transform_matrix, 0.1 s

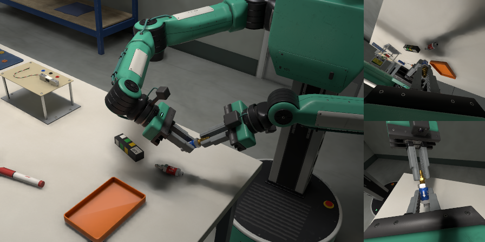R 678 -151 963, -30 78 -55, 93 36 0, 20. L 663 -113 987, 29 -75 -60, 74 57 -36, 13. Camera 1352 205 1564, -71 -41 -57, -52 85 5
right matrix: -0.198 0.932 -0.302 0.678 0.515 0.361 0.778 -0.151 0.834 -0.001 -0.551 0.963; gripper: 0.020
left matrix: -0.610 0.737 0.290 0.663 0.335 0.572 -0.749 -0.113 -0.718 -0.360 -0.596 0.987; gripper: 0.013

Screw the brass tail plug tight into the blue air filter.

right matrix: -0.196 0.932 -0.304 0.678 0.509 0.361 0.781 -0.151 0.838 -0.001 -0.545 0.964; gripper: 0.000
left matrix: -0.221 0.930 0.293 0.663 0.552 0.367 -0.749 -0.113 -0.804 -0.003 -0.595 0.988; gripper: 0.000
